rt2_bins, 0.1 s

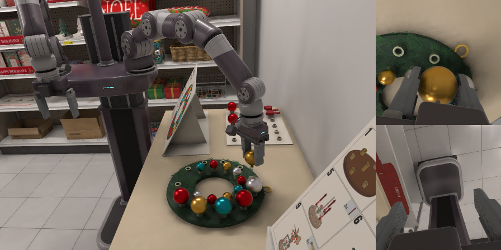R 349 -28 262, 0 0 -100, 0 -100 0, 94. L 405 603 109, 4 5 -100, 84 54 6, 48. Base. Camera 1136 501 616, -88 -12 -46, -9 99 -8

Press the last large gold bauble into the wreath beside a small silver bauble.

0 128 128 128 128 128 128 0 128 128 125 128 128 128 152 128 128 128
